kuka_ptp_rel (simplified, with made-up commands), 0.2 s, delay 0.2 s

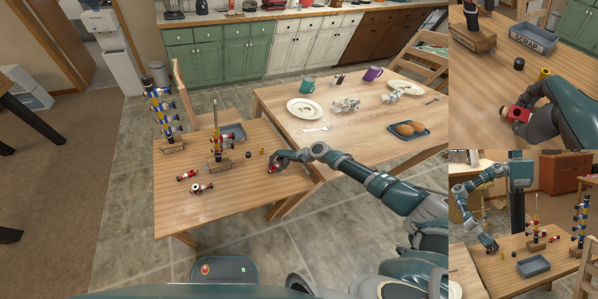R joints 47 61 -70 81 115 -42 -32, 520 -243 22, -22 34 -92, 84 55 0, 20, tips 14 27 125, 24 62 126, 6 63 125, -10 42 56, -22 41 51. Torso joints 639. Base. Head 0 51. Camera 129 -4 654, 62 1 -78, 1 -100 0

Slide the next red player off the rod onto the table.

PTP_REL {A1 0.58, A2 0.08, A3 0.45, A4 -0.53, A5 0.47, A6 -1.48, A7 -0.60}
GRIP(28.5)
SET_thumb({thumb_x -0.1, thumb_y -4.8, thumb_z 0.0})
SET_index({index_x 0.0, index_y 5.3, index_z 0.0})
SET_middle({middle_x 0.0, middle_y 4.4, middle_z 0.0})
SET_ring({ring_x 0.0, ring_y -0.1, ring_z 1.5})
